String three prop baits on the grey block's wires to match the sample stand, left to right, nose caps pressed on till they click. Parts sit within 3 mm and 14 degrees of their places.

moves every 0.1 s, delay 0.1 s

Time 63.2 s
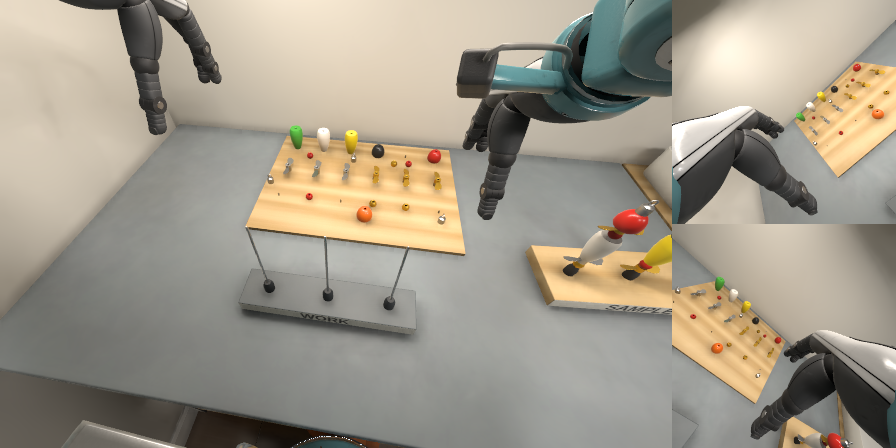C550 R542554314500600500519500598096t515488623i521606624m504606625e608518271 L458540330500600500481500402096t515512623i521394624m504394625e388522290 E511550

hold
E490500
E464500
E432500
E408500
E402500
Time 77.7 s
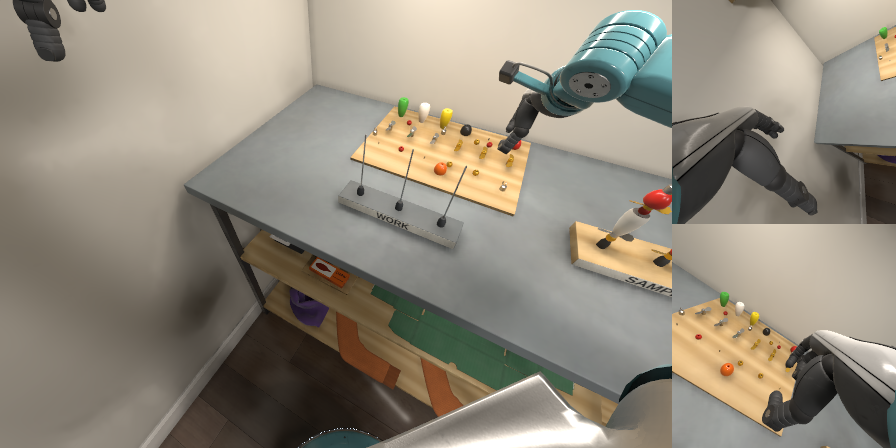C550 R580582368483598513551498586026t517517607i516574608m506544575e625541286 L445519321486599498528502404096t515512623i521394624m504394625e405510266 E481550

R501545519507500508500t500503499i501497499m500500499
R502542518506500507500t500503500i500499500
R504535517t500502499i500497499
R505527513t500499500i500501500
R505517510501500500500t500501500i500501500
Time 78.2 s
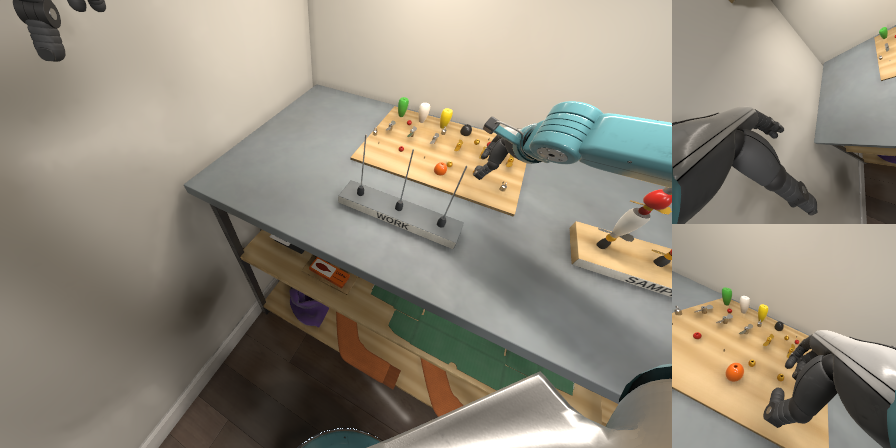C550 R580604377470593522551495586021t516521606i517571607m506544574e624546287 L445519321486599498528502404096t515512623i521394624m504394625e405510266 E481550

R504511506m500500501
R503506504t500501500
R501503502
hold
hold
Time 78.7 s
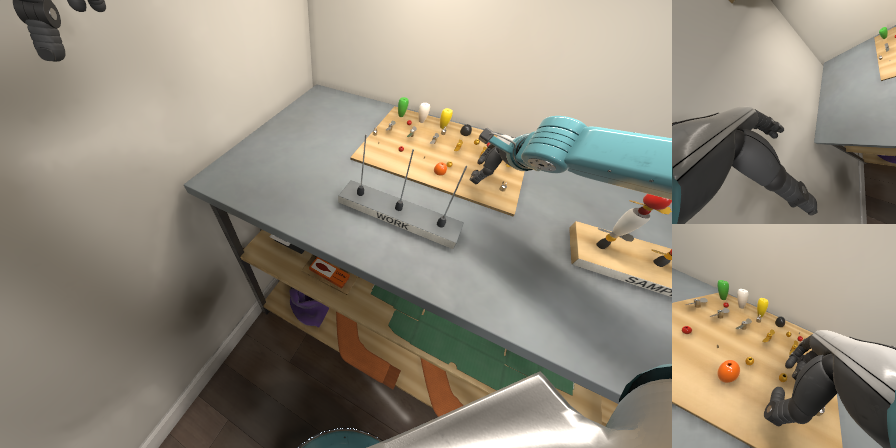C550 R582610381470593523551495586021t516522606i517572607m506544575e622548289 L445519321486599498528502404096t515512623i521394624m504394625e405510266 E481550

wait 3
R505506506t501504500i501496500
R509512512t501505500
R509516512i500495500
R506515508i500495500
R503511504i500495500
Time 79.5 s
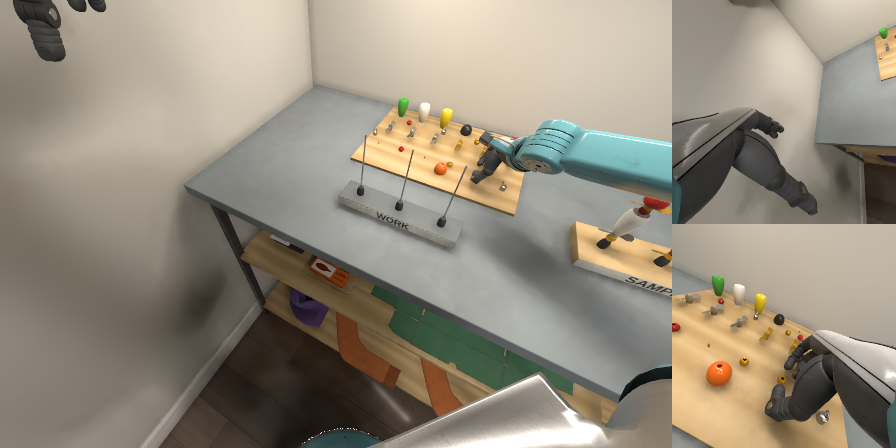C550 R584614384470593523551495586015t517526606i517568607m506544575e621551290 L445519321486599498528502404096t515512623i521394624m504394625e405510266 E481550

R501506501t500502500i500495500
Rt500503500i500495500
R501502500t500503500i500495500
Rt500504500i501495500
Rt500504500i501495500
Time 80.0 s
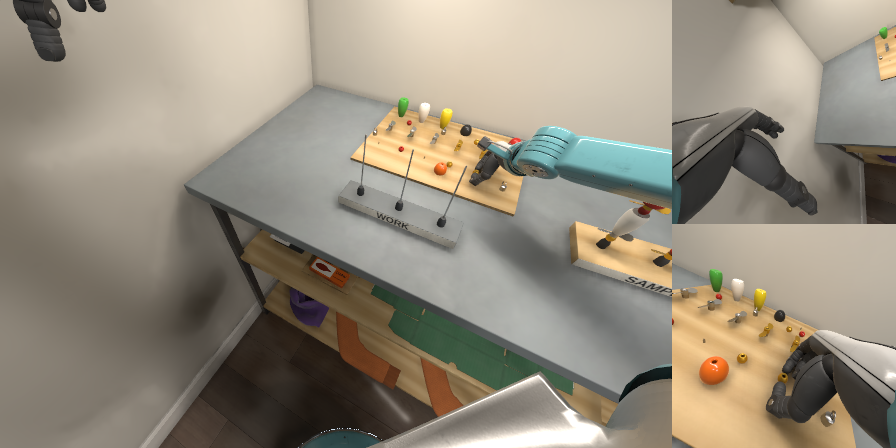C550 R585617385470593523551495586008t518529606i518561608m506544575e620552291 L445519321486599498528502404096t515512623i521394624m504394625e405510266 E481550

R500498500t500504500i501495500
R500493500t500502500i500499500
R498486500t500501499i500498498m500500499
R495479499t500502499m500500497
R488472496500501500500t500501499
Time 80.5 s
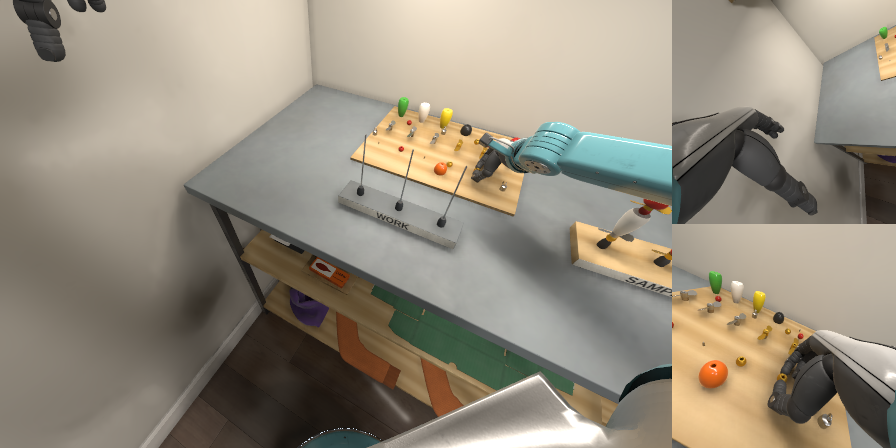C550 R585615385471593523551495586004t518531607i519557609m506544575e621551291 L445519321486599498528502404096t515512623i521394624m504394625e405510266 E481550

R480469492500502500500t500502499i500497499m500500497e502489500
R470469489500503500500m500500497
R463470487500505500500m500500497
R459472485500506500500m500500497
R458472485500507500500t500502499i501496498m500500497
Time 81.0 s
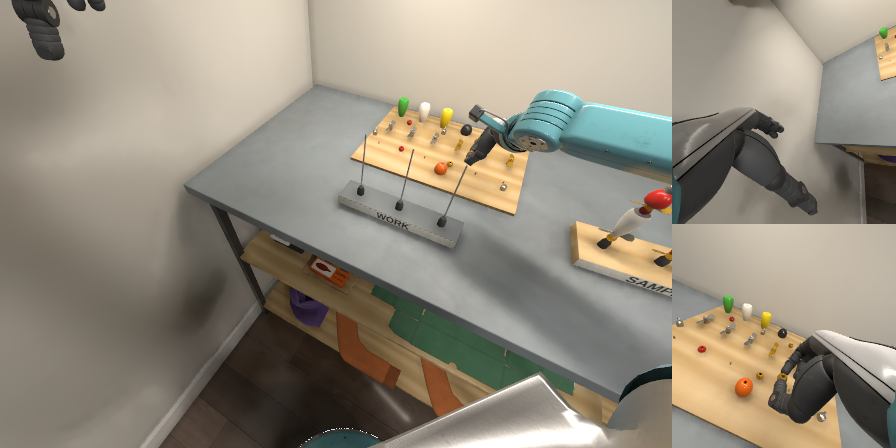C550 R573598381472593525555495583003t518533606i518557608m506544570e620547292 L445519321486599498528502404096t515512623i521394624m504394625e405509266 E481550

R458472485500506500500t500503499i501495498m500500497
R458473485499506500500t500503498m500500497
R458473486499507500500t500504498i501494497m500500497
R458472486500507500500e470501528
R459472485500506500500i501493496m500501498e466497528
